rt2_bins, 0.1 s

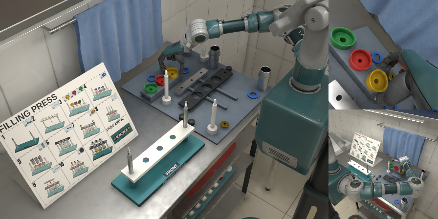R 637 -177 74, 0 -1 -100, 95 32 -1, 60, tips 15 9 124, 24 85 126, 6 84 125, -10 40 66, -21 39 60. Base. Camera -165 815 1036, 48 -56 -68, -77 -64 -1

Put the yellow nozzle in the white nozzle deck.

0 128 129 127 128 128 128 117 128 130 128 128 126 128 128 126 128 128 128 128 128 128 128 128 128 128
